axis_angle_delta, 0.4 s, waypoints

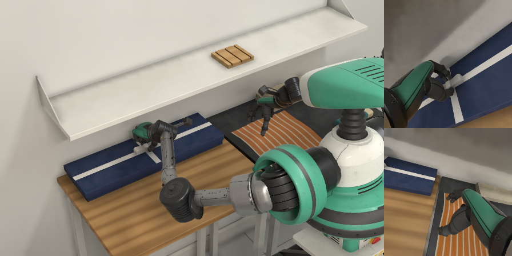R 533 -106 901, 0 34 -94, 97 -24 -9, 81, tips 15 -2 124, 24 95 125, 6 95 125, -10 40 66, -21 39 60. L 711 234 843, 24 1 -97, -97 0 -24, 22, tips 14 -30 124, 23 -67 125, 6 -68 126, -10 -43 56, -22 -41 51. Base. Camera -701 983 2119, 67 -44 -60, -55 -83 0

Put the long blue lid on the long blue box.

right position: 0.0 0.0 0.0; gripper: 8.1; thumb: 0.0 0.0 0.0; index: 0.0 0.0 0.0; middle: 0.0 0.0 0.0; ring: 0.0 0.0 -0.1; little: 0.0 0.0 0.0
left position: 0.0 0.0 0.6; rotation: -0.19 -0.98 0.02 1.5; gripper: 3.7; thumb: 0.1 1.1 0.0; index: 0.0 -0.5 0.0; middle: 0.0 -0.4 -0.1; ring: 0.0 0.1 0.4; little: 0.0 0.1 0.4
